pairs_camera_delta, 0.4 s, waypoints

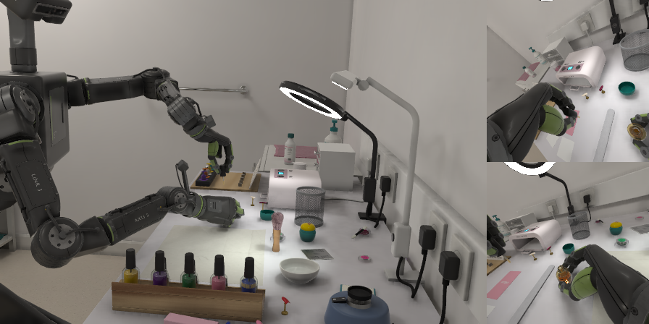R -47 148 1389, 13 40 91, 99 -9 -10, 23, tips 15 28 124, 25 67 126, 7 66 125, -10 43 56, -22 42 51. L -65 22 1481, 10 96 26, -74 24 -62, 8, tips 15 -35 124, 24 -59 125, 6 -58 125, -10 -43 56, -22 -41 51. Base. Camera 455, 3 -98 -21

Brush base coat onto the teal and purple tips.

R: position x=+0 y=+2 z=-1 rotation rx=-0.2 ry=+0.0 rz=+0.0 grip=-15 thumb thumb_x=+2 thumb_y=+29 thumb_z=-11 index index_x=-3 index_y=-18 index_z=-6 middle middle_x=-1 middle_y=-11 middle_z=-4 ring ring_x=+0 ring_y=+0 ring_z=+0 little little_x=+1 little_y=-1 little_z=+1 | L: position x=+16 y=+28 z=-85 rotation rx=-1.8 ry=-3.9 rz=+1.9 grip=-8 thumb thumb_x=+5 thumb_y=-14 thumb_z=-5 index index_x=-2 index_y=+12 index_z=-4 middle middle_x=+0 middle_y=+3 middle_z=-1 ring ring_x=+0 ring_y=+0 ring_z=+0 little little_x=+0 little_y=+0 little_z=+0 | base forward=+0 left=+0 turn_left=+0.0
